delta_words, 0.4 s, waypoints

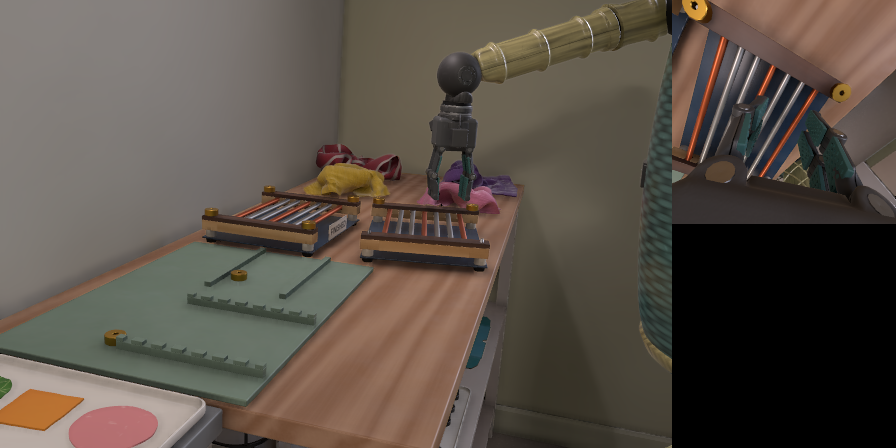R 244 260 1363, 0 100 0, 100 0 7, 52. Base. Camera 366, 1 24 97, 100 -5 0

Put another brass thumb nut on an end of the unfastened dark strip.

R left 104 up 1 near 96 ccw 20 B500500500
